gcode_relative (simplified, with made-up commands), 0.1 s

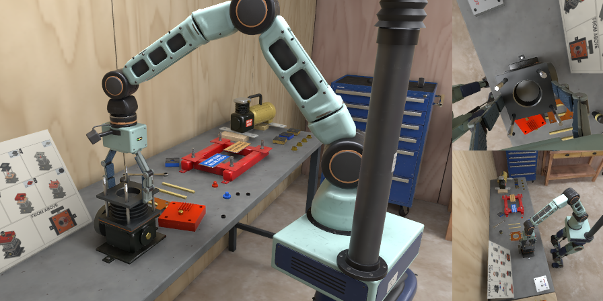R 499 242 157, 0 0 -100, 98 21 0, 111. Base. Camera -294 757 605, 62 -70 -34, -74 -67 2

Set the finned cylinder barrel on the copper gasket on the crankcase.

G91 G1 X0.1 Y0.1 Z-2.1 A0.0 B0.0 C0.0 S124.2
